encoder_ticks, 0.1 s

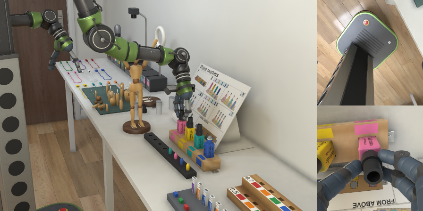R joints 15 13 65 -36 -80 -82, 499 -386 117, 2 7 -100, 26 96 7, 16, tips 0 -17 145, 12 18 147, -12 14 146. L joints -2 -43 132 34 -67 119, 236 160 243, 0 0 -100, 57 -82 0, 126, tips 0 75 145, 12 -74 147, -12 -74 147. Torso joints 828. Base. Camera -486 -1502 697, 57 75 -34, 79 -61 1
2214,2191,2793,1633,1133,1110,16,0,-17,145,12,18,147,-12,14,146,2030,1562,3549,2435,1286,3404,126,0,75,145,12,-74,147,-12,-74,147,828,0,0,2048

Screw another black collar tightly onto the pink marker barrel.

2227,2255,2704,1711,951,1428,1,0,-8,142,12,8,144,-12,9,144,2030,1562,3549,2435,1285,3404,126,0,75,145,12,-74,147,-12,-74,147,828,0,0,2048
